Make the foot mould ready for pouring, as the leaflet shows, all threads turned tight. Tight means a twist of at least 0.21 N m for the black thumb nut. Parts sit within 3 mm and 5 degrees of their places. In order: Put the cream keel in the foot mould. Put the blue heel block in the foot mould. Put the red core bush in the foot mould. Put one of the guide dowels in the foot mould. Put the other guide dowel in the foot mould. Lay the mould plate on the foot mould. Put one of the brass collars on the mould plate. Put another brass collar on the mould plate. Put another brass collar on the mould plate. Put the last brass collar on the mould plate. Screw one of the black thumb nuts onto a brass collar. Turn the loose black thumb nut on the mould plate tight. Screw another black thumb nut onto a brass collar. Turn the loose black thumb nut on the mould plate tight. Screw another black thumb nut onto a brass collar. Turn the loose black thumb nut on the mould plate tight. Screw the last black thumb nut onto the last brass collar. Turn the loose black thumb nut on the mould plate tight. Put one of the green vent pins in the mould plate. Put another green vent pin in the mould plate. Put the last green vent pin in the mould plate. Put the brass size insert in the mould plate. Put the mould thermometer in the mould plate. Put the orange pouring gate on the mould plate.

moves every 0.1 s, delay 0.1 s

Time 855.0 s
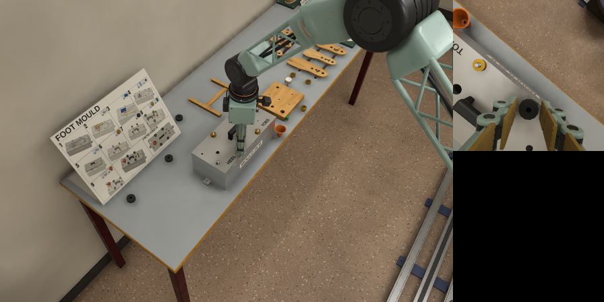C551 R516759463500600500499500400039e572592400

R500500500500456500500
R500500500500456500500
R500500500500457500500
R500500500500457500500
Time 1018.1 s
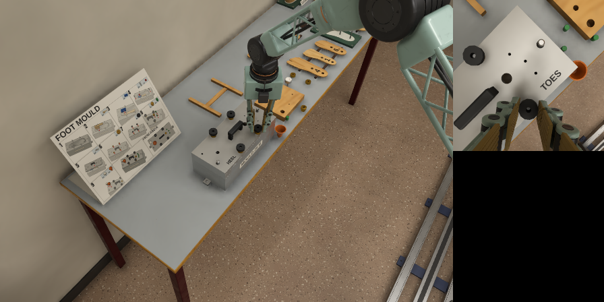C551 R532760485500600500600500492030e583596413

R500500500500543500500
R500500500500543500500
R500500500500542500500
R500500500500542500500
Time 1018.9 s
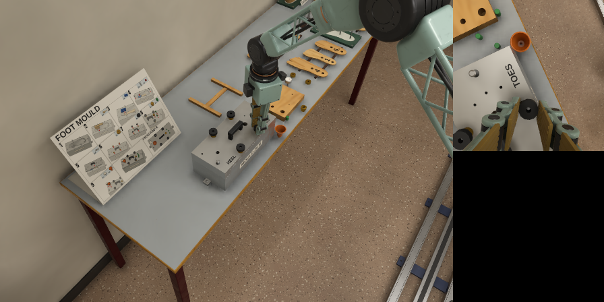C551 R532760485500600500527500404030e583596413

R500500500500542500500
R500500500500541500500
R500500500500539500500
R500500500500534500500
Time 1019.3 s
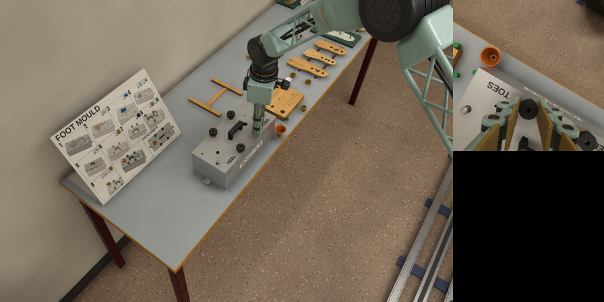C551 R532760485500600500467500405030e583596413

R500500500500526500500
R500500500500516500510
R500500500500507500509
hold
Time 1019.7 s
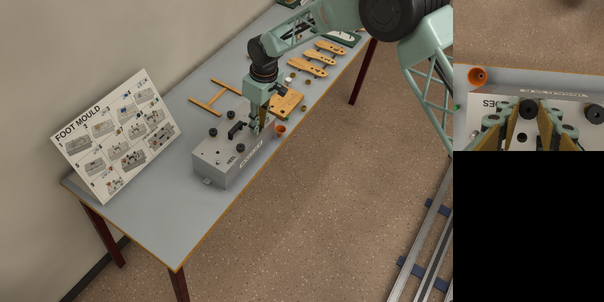C551 R532760485500600500434500425030e583596413

hold
hold
hold
R500500500500483500500
R500500500500466500500
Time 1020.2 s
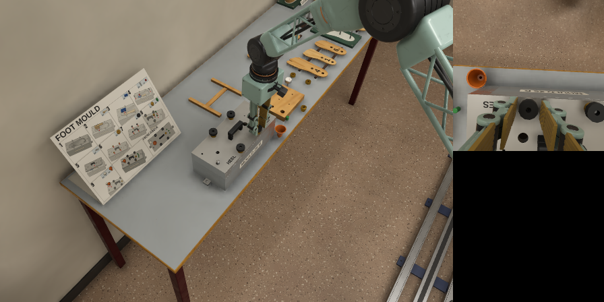C551 R532760485500600500433500426039e583596413

R500500500500458500500
R500500500500457500500
R500500500500457500500
R500500500500457500500
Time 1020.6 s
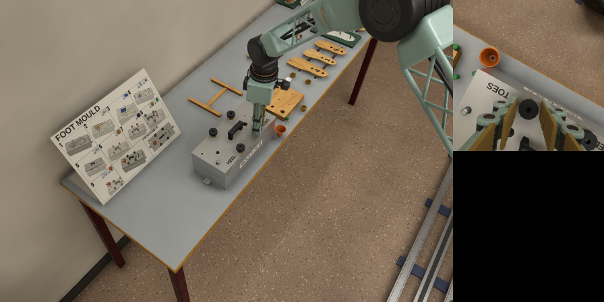C551 R532760485500600500480500402039e583596413

R500500500500457500500
R500500500500457500500
R500500500500457500500
R500500500500458500500
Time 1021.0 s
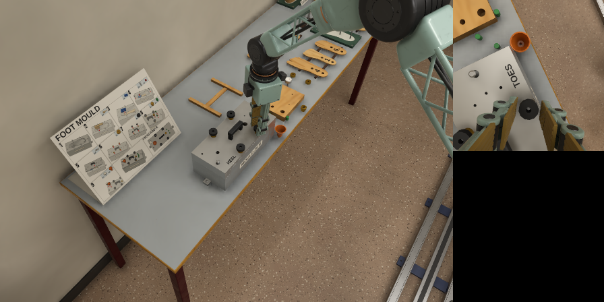C551 R532760485500600500540500408039e583596413

R500500500500458500500
R500500500500457500500
R500500500500457499500
R500500500500457499500
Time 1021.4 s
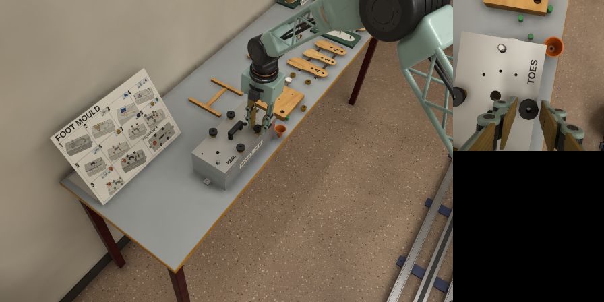C551 R532760485500600500586500448039e583596413

R500500500500457500500
R500500500500458500500
R500500500500458500500
R500500500500457500500
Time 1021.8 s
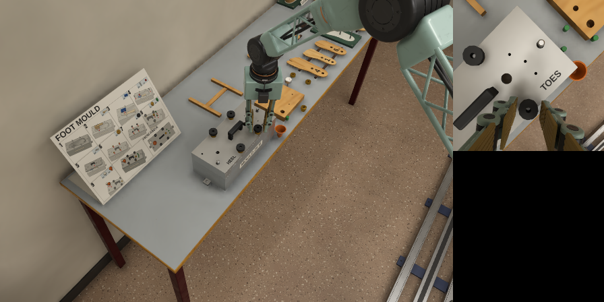C551 R532760485500600500600500507039e583596413

R501500500500457500500
R500500500500457500500
R499500500500458500500
R500500500500458500500
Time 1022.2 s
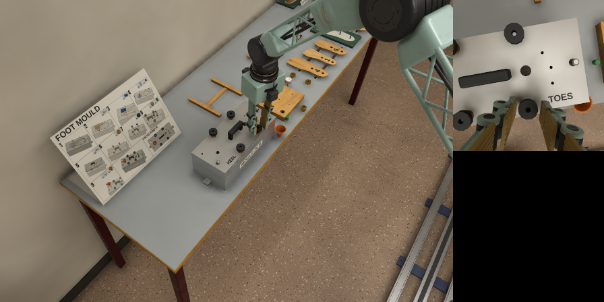C551 R532760485500600500578500563039e583596413

R500500500500457500500
R500500500500457500500
R500500500500457500500
R500500500500457500500
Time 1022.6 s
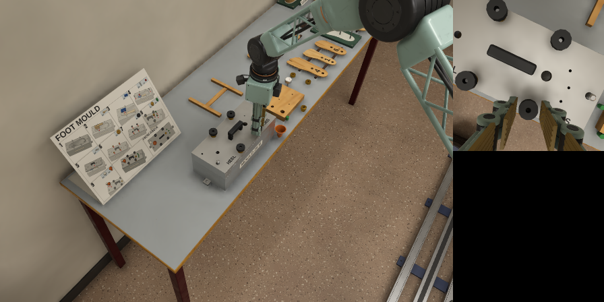C551 R532760485500600500527500596039e583596413

R500500500500458500500
R500500500500458500500
R500500500500457500500
R500500500500457500500
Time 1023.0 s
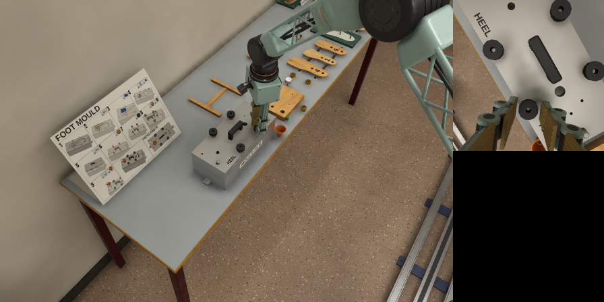C551 R532760485500600500467500595039e583596413

R500500500500457500500
R500500500500457500500
R500500500500458500500
R500500500500458500500
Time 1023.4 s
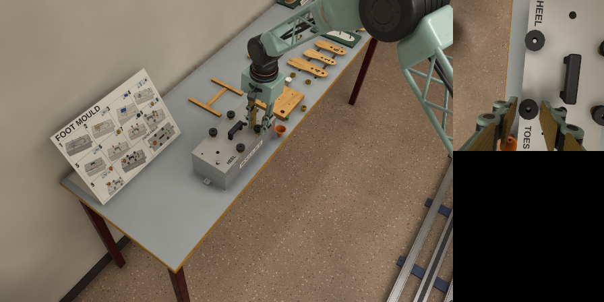C551 R532760485500600500418500558039e583596413

R500500500500457500500
R500500500500458500500
R500500500500461500500
R500500500500466500500
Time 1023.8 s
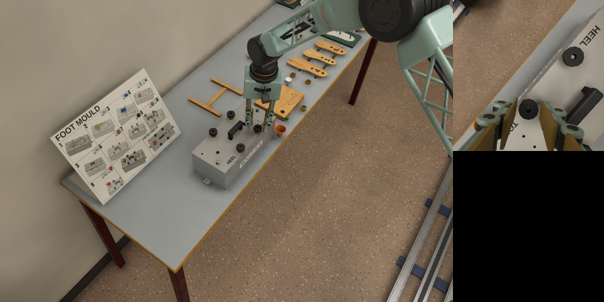C551 R532760485500600500400500501039e583596413

R500500500500479500500
R500500500500492500500
hold
hold
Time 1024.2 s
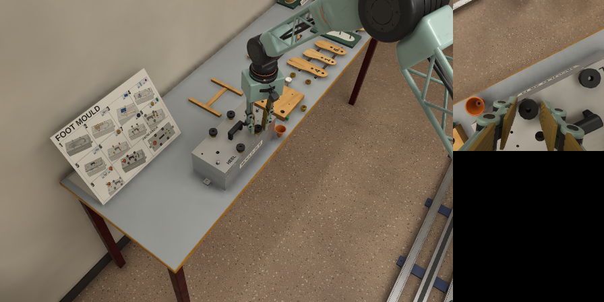C551 R532760485500600500405500469039e583596413

R500500500500500500481
hold
hold
hold
hold
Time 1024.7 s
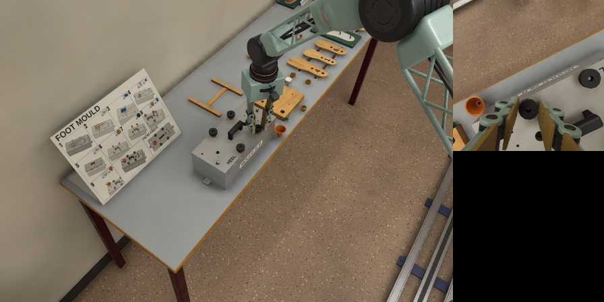C551 R532759485500600500405500469030e583596413

hold
R500500500500503500500
R500500500500517500500
R500500500500532500500
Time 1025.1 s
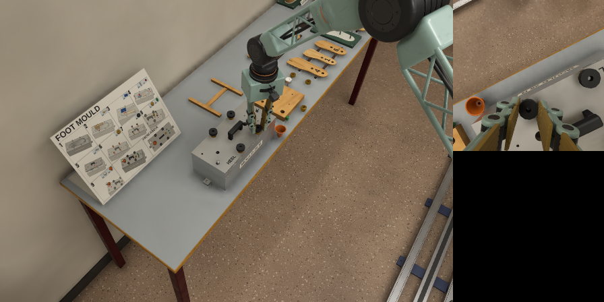C551 R532759485500600500405500470030e583596413

R500500500500540500500
R500500500500542500500
R500500500500542500500
R500500500500542500500
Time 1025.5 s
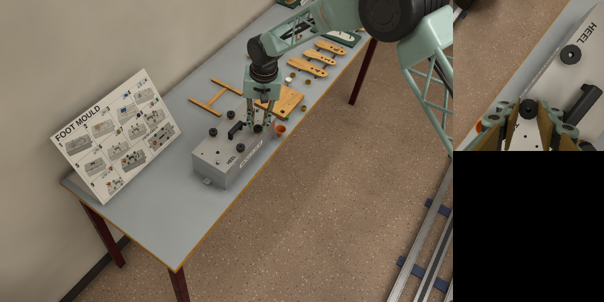C551 R532759485500600500402500521030e583596413

R500500500500542500500
R500500500500542500500
R500500500500542500500
R500500500500543500500
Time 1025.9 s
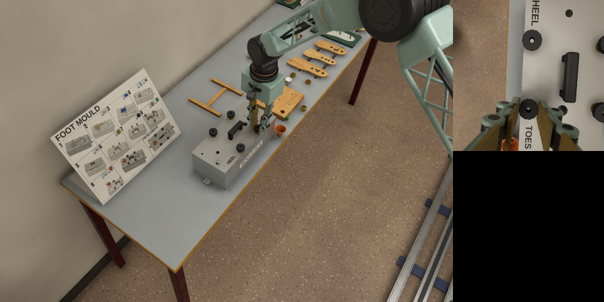C551 R532760485500600500431500572030e583596413

R500500500500543500500
R500500500500542500500
R500500500500542500500
R500500500500542500500
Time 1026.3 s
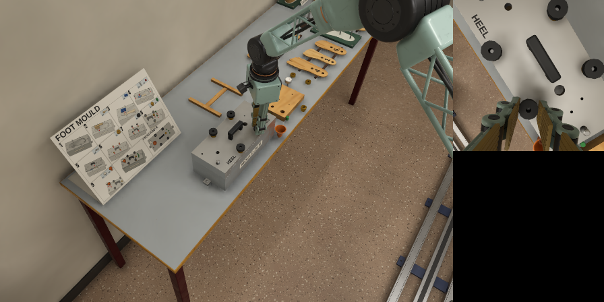C551 R532760485500600500485500599030e583596413

R500500500500542500500
R500500500500542500500
R500500500500543500500
R500500500500542500500
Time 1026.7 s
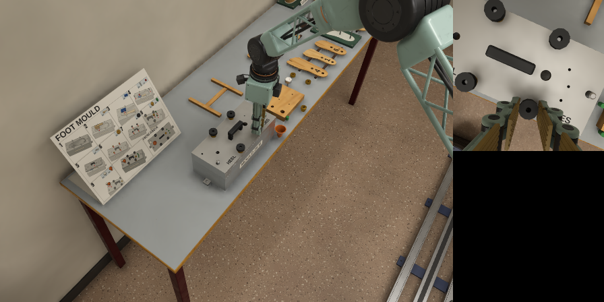C551 R532760485500600500544500590030e583596413

R500500500500542500500
R500500500500542500500
R500500500500543500500
R500500500500542500500
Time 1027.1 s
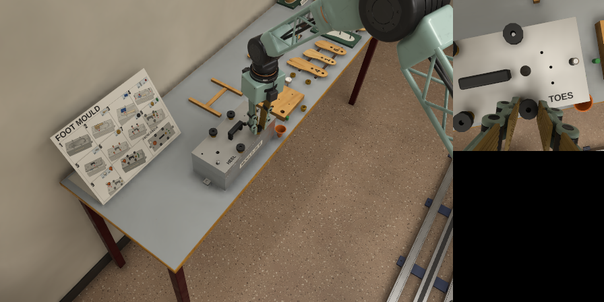C551 R532760485500600500587500549030e583596413

R500500500500542500500
R500500500500542500500
R500500500500543500500
R500500500500542500500
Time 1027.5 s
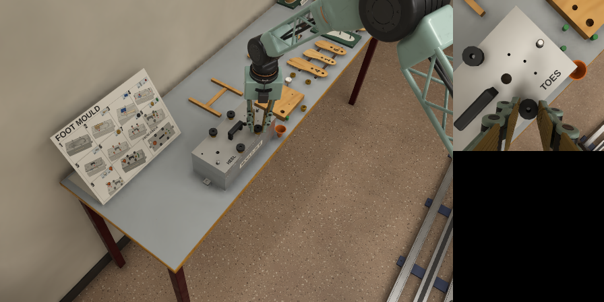C551 R532760485500600500600500491030e583596413

R500500500500542500500
R500500500500542500500
R500500500500543500500
R500500500500543500500
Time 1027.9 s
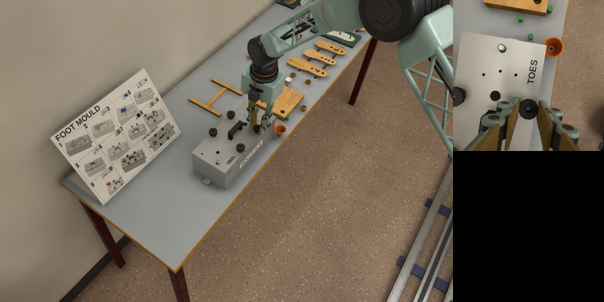C551 R532760485500600500577500436030e583596413

R500500500500542500500
R500500500500542500500
R500500500500542500500
R500500500500543500500
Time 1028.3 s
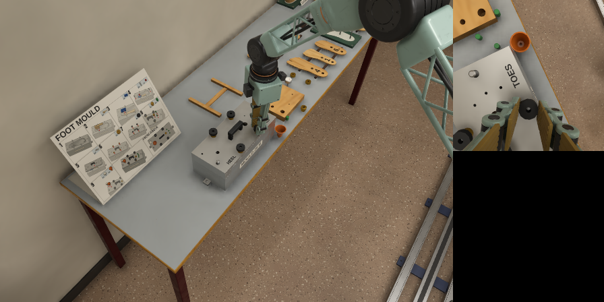C551 R532760485500600500534500406030e583596413

R500500500500542500500
R500500500500541500500
R500500500500539500500
R500500500500534500500
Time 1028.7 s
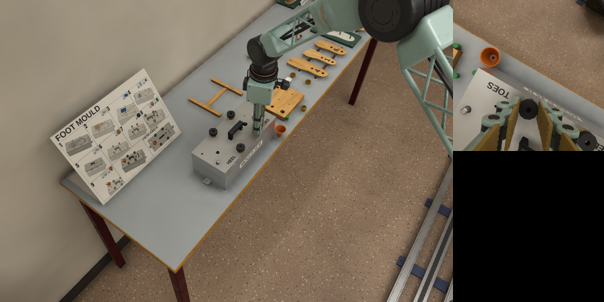C551 R532760485500600500467500406030e583596413

R500500500500525500500
R500500500500516500510
R500500500500507500509
hold
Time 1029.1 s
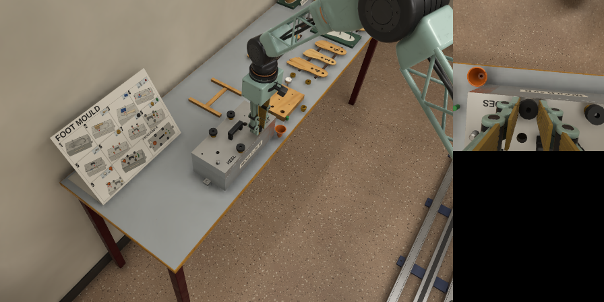C551 R532760485500600500434500425030e583596413

R500500500500500500500
hold
hold
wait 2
R500500500500483500500
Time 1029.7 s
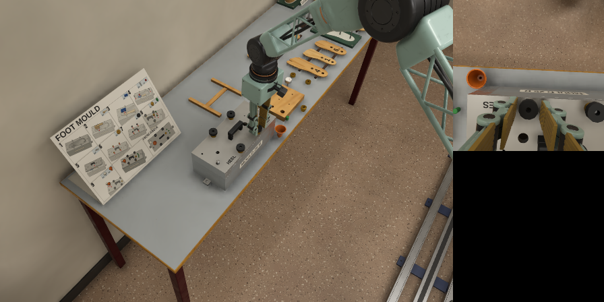C551 R532760485500600500433500426039e583596413

R500500500500466500500
R500500500500457500500
R500500500500457500500
R500500500500457500500
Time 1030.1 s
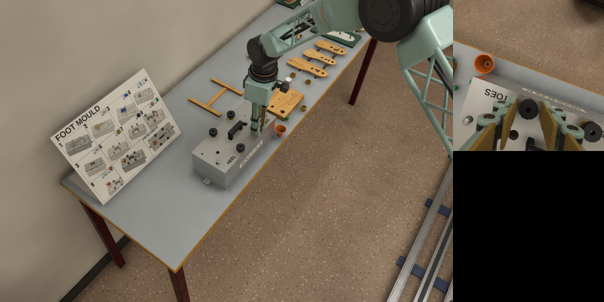C551 R532760485500600500465500406039e583596413

R500500500500457500500
R500500500500457500500
R500500500500458500500
R500500500499458500500
